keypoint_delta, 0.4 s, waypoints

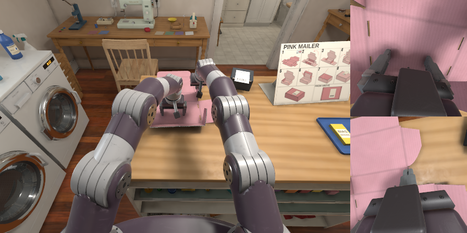R 119 552 733, -1 83 56, 100 -2 4, 2. L -10 606 591, 0 97 26, 100 0 1, 94. Base. Head 0 47. Camera 1484, 0 73 68, 100 0 0

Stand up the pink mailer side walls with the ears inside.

R502486461502505493493505492 L500512499504500498495500498 B500500500 E500500
